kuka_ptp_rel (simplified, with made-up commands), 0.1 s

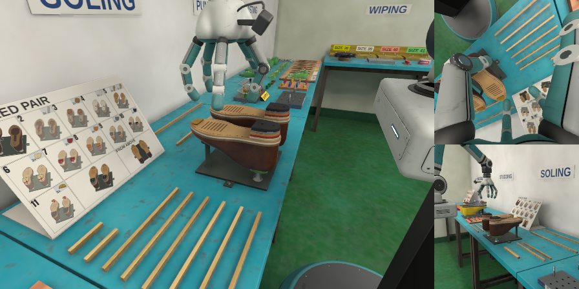R joints -22 6 119 0 55 23, 459 166 1084, 0 0 -100, 100 -1 0, 93, tips 0 -54 146, 113 -36 129, 32 44 147, -32 44 147, -112 -37 129. Torso joints 719. Base. Camera 293 574 1209, 36 -80 -48, -92 -40 -1

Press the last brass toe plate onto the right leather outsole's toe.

END
